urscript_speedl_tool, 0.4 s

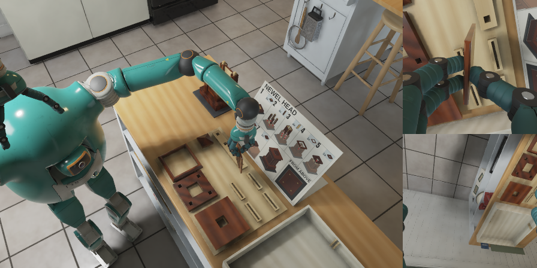R -424 628 498, 20 96 -17, 64 0 77, 126, tips 0 -75 146, 12 74 147, -12 74 147. L 140 996 666, -1 100 0, 98 1 19, 0, tips 0 6 145, 12 -11 146, -12 -11 147. Base. Camera 1194, 0 80 60, 100 0 0

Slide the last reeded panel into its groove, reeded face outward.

speedl(in_tool([0.000, 0.000, 0.000, 0.00, 0.00, 0.00]), a=5) # right
rq_move(0) # right
set_thumb([0.000, 0.000, 0.000]) # right
set_index([0.000, 0.000, 0.000]) # right
set_middle([0.000, 0.000, 0.000]) # right
speedl(in_tool([0.247, 0.054, -0.124, 0.04, 0.02, 1.16]), a=5) # left
rq_move(255) # left
set_thumb([0.000, 0.000, 0.000]) # left
set_index([0.000, 0.000, 0.000]) # left
set_middle([0.000, 0.000, 0.000]) # left
set_base([0.000, 0.000, 0.000])
